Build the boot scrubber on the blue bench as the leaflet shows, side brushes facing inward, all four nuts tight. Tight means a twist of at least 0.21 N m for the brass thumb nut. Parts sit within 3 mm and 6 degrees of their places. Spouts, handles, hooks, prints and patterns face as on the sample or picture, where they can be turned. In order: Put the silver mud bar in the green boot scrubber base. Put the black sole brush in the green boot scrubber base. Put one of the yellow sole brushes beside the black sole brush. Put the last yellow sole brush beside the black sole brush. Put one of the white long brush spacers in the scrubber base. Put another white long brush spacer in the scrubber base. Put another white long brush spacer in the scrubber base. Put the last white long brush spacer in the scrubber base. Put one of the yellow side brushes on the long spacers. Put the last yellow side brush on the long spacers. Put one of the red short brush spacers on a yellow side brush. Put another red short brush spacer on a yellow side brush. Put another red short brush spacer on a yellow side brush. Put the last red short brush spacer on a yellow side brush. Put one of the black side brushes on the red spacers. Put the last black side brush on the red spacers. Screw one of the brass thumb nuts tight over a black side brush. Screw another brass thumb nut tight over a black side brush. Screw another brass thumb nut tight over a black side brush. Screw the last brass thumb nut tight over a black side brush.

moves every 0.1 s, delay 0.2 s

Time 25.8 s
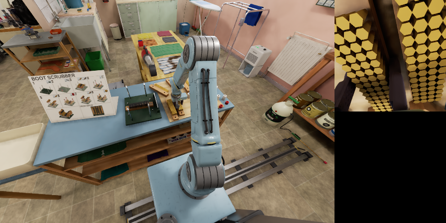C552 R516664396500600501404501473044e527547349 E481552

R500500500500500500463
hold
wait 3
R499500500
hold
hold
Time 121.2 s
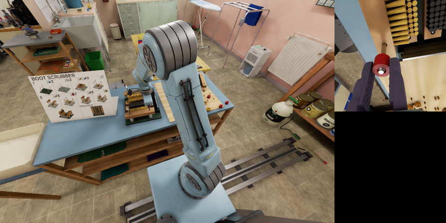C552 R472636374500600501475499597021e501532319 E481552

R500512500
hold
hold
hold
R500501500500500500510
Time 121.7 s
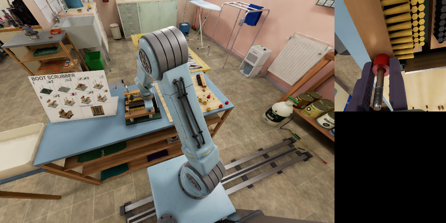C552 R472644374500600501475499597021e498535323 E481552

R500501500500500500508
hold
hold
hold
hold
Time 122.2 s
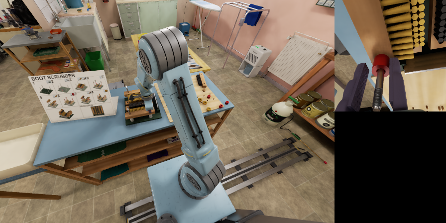C552 R472645374500600501475499597031e498535323 E481552

hold
hold
hold
R500487501
R499474502
R500464501
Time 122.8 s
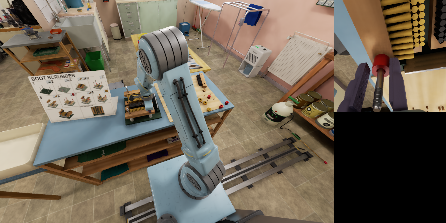C552 R472644374500600500475500597029e498535323 E481552

R504463502500500500504
R521475509
R539494517500499500500
R547507521
R548510521500499500500
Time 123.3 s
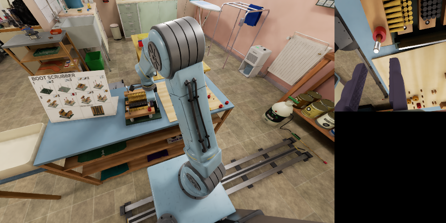C552 R478628377500600501475499597033e505529317 E481552

R547511521500499500500
R548512521500499500500
R547511520
R548511521500499500500
R548512521e522508521
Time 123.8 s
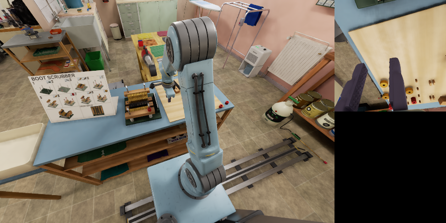C552 R504634388500600501473499596033e514531325 E481552

R547512521501499499500e523509520
R547511521e522511520
R547511521500499500500e521513520
R547511520e522513520
R547511520500499500500
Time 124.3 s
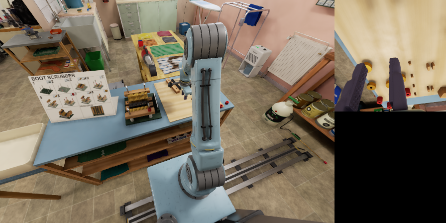C552 R531640400500600501471499596033e525536336 E481552

R547511520
R547511521
R547511521500499500500
R547511521
R547511520501499499500
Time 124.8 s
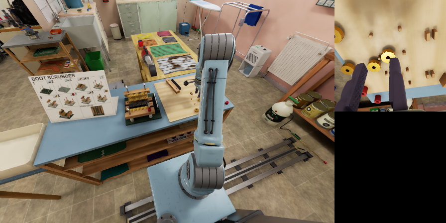C552 R557647411500600500470500595033e538545348 E481552

R544511519
R536508516500499500500
R525506511
R512503505
hold
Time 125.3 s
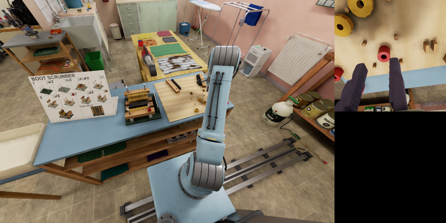C552 R580652421500600500468500595033e552557356 E481552

hold
hold
hold
R500508500
R500516500
R500520500
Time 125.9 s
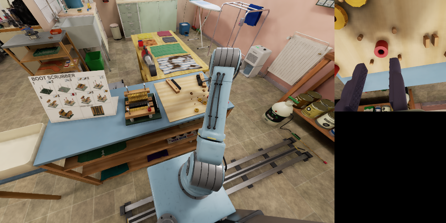C552 R582652422501600500468500595033e554559358 E481552

R500518500
R500515500
R500511499
R501505498
R501501497
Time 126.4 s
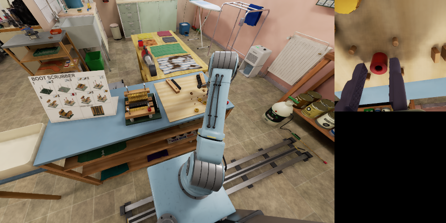C552 R582662422501600500467500595033e555564360 E481552

hold
hold
R500500500500500500467
hold
hold
hold
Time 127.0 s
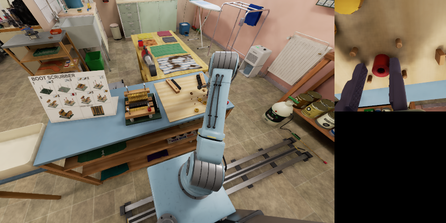C552 R582663421501600500468500595033e555564361 E481552

hold
hold
hold
hold
R500491500
R497482500
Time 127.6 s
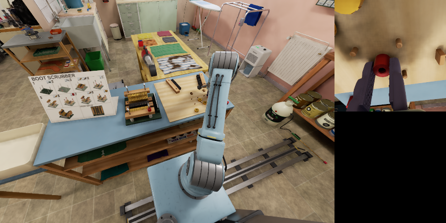C552 R582663421501600500468500595021e555564361 E481552

R484478500
R468479501500499500500
R456481501500498500500
R450484501500497500500
R448486501500497500500e473488493
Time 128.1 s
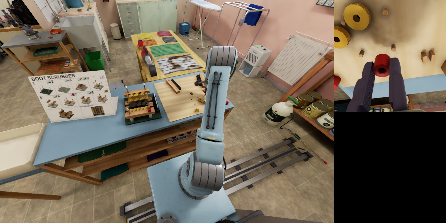C552 R573653421501600501467499594021e550558358 E481552

R447486501500498500500e474489492
R448485501500498500500
R447486501500497500500
R448486501
R447485501500498500500
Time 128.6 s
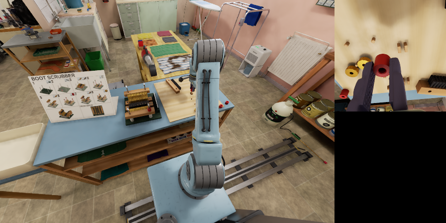C552 R544645422501600501462499593021e535551353 E481552

R448486501499497500500
R447486501
R449486501500498501500
R447485501500497501500
R448485501500497500500
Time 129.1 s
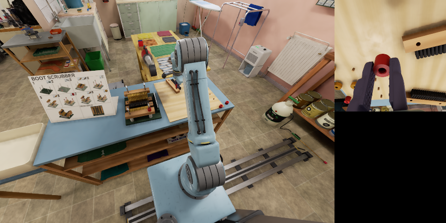C552 R515637422501600500459500591021e520549350 E481552

R447486502
R448486501500498500500
R449486501500497500500
R449486501
R448486501500498501500
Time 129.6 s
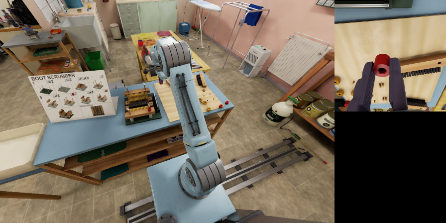C552 R486629423501600501454500589021e506551348 E481552

R448487501500498501500
R454491501500498500500
R471503501
R489513501
R498510501
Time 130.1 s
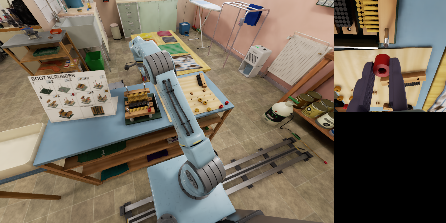C552 R460623424500600501451500587021e493560349 E481552

hold
hold
R501500500
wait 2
R500502499
R500504499
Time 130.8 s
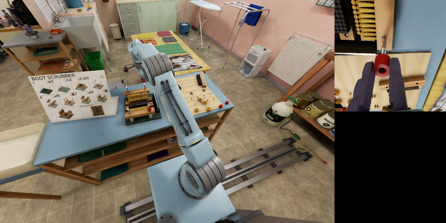C552 R458626424500600501451499587021e491562350 E481552

R500505500
R500505500
R500507500
R500509500
R500517500
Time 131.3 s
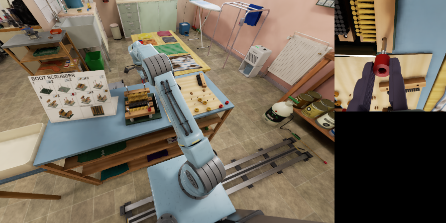C552 R459628424500600501451499587021e491562350 E481552

R500523500
R500527500
R500526500
R500519500
R500512500
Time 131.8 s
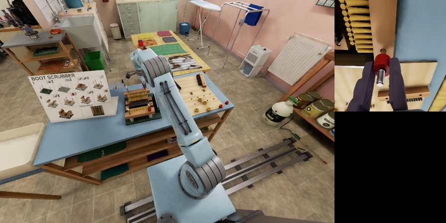C552 R458640424500600501451500587020e490565352 E481552

R500505500
hold
hold
R500500500500499500510
R500500500500499500509
